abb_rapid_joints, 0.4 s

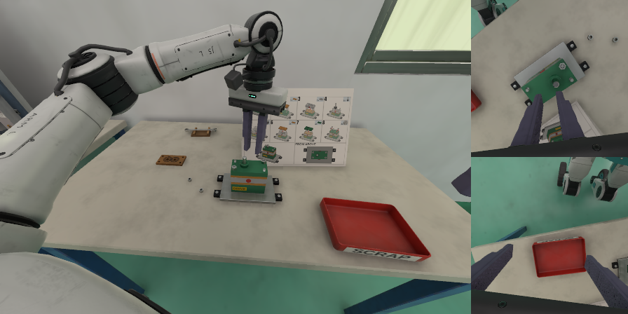R joints 145 47 -116 96 -52 103 -135, 400 -259 273, 0 1 -100, 0 100 1, 128. L joints 107 27 -88 79 -77 103 -134, 512 139 169, 0 0 -100, 12 99 0, 24. Torso joints 298. Base. Head 24 38. Camera 149 34 429, 72 32 -62, 40 -92 0
T_ROB_R: MoveAbsJ [145.4,46.8,-116.3,96.3,-52.1,102.7,-134.9], vmax, fine, tool0;
T_ROB_R: g_MoveTo 128.0;
T_ROB_L: MoveAbsJ [107.1,26.8,-87.6,78.7,-76.9,102.5,-133.5], vmax, fine, tool0;
T_ROB_L: g_MoveTo 24.1;
Set_torso [297.9];
Set_base [0.0,0.0,0.0];
Set_head [23.7,38.3];

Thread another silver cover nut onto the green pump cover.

T_ROB_L: MoveAbsJ [110.2,40.5,-91.7,92.7,-74.1,100.4,-87.4], vmax, fine, tool0;
T_ROB_L: g_MoveTo 25.2;
Set_head [23.6,38.2];
